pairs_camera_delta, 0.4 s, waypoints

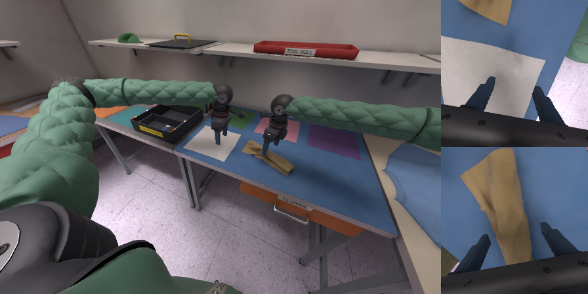R 236 3 694, 0 76 66, 73 -45 51, 88. L 5 -45 701, 0 76 66, -43 59 -68, 66. Base. Camera 1272, 0 -76 -66

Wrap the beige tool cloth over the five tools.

R: position x=+0 y=+0 z=+0 rotation rx=+0.2 ry=-0.2 rz=+0.1 | L: position x=+0 y=+0 z=+0 rotation rx=+0.1 ry=+0.1 rz=+0.1 grip=-5 | base forward=+0 left=+0 turn_left=+0.0
